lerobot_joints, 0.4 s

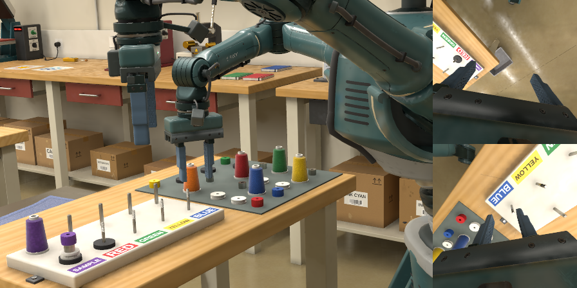R joints 108 64 -114 118 -87 79 -59, 396 -277 98, 1 1 -100, 93 36 1, 45. L joints 128 31 -111 95 -58 89 -123, 448 130 280, 0 0 -100, 0 100 0, 110. Torso joints 411. Base. Camera 339 1143 479, 1 -98 -22, -100 0 -5
{"right_j1.pos": 107.9, "right_j2.pos": 63.9, "right_j3.pos": -114.3, "right_j4.pos": 118.0, "right_j5.pos": -87.0, "right_j6.pos": 78.6, "right_j7.pos": -59.2, "right_grip.pos": 41, "left_j1.pos": 127.8, "left_j2.pos": 31.1, "left_j3.pos": -110.6, "left_j4.pos": 94.7, "left_j5.pos": -58.3, "left_j6.pos": 88.5, "left_j7.pos": -122.7, "left_grip.pos": 100, "t1.pos": 410.7, "forward.pos": 0.0, "left.pos": 0.0, "turn_left.pos": 0.0}

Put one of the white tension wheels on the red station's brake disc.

{"right_j1.pos": 108.6, "right_j2.pos": 85.1, "right_j3.pos": -115.5, "right_j4.pos": 127.2, "right_j5.pos": -92.9, "right_j6.pos": 83.3, "right_j7.pos": -69.5, "right_grip.pos": 41, "left_j1.pos": 127.8, "left_j2.pos": 31.1, "left_j3.pos": -110.6, "left_j4.pos": 94.7, "left_j5.pos": -58.3, "left_j6.pos": 88.5, "left_j7.pos": -122.7, "left_grip.pos": 100, "t1.pos": 410.7, "forward.pos": 0.0, "left.pos": 0.0, "turn_left.pos": 0.0}
